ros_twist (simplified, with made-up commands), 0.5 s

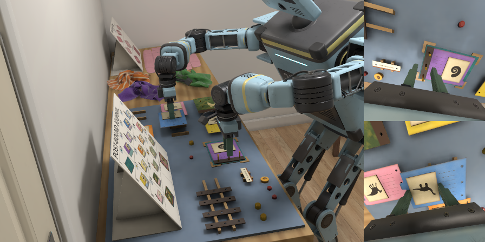R 527 -310 69, 1 1 -100, 31 95 1, 67. L 482 67 62, 0 1 -100, -30 -95 -1, 33. Base. Camera 1072 1084 763, -35 -83 -44, -90 43 -9

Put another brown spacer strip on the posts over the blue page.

right_twist: {linear: {x: -0.085, y: 0.212, z: -0.001}, angular: {x: -0.02, y: 0.02, z: 0.01}}
right_gripper: {position: 0.058}
left_twist: {linear: {x: 0.123, y: 0.125, z: 0.027}, angular: {x: 0.00, y: 0.00, z: 0.00}}
left_gripper: {position: 0.036}
cmd_vel: {linear: {x: 0.000, y: 0.000}, angular: {z: 0.000}}
